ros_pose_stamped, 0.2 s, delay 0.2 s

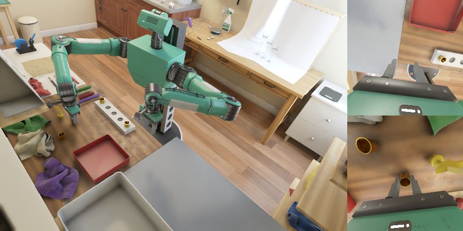R 632 -95 831, -1 -1 -100, -18 -98 1, 29. L 503 333 972, 1 0 -100, -17 -99 0, 48. Base. Camera 1085 755 1727, -66 -34 -67, -57 81 14
right_pose: {position: {x: 0.6319, y: -0.0945, z: 0.8313}, orientation: {x: 0.996, y: -0.090, z: -0.003, w: 0.003}}
right_gripper: {position: 0.0287}
left_pose: {position: {x: 0.5026, y: 0.3328, z: 0.9725}, orientation: {x: 0.996, y: -0.085, z: 0.003, w: 0.001}}
left_gripper: {position: 0.0481}
base: {forward: 0.0000, left: 0.0000, turn_left: 0.000}

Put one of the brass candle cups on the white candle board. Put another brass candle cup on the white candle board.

right_pose: {position: {x: 0.6305, y: -0.0945, z: 0.8615}, orientation: {x: 0.996, y: -0.090, z: -0.003, w: 0.003}}
right_gripper: {position: 0.0227}
left_pose: {position: {x: 0.5025, y: 0.3329, z: 0.9725}, orientation: {x: 0.996, y: -0.085, z: 0.003, w: 0.001}}
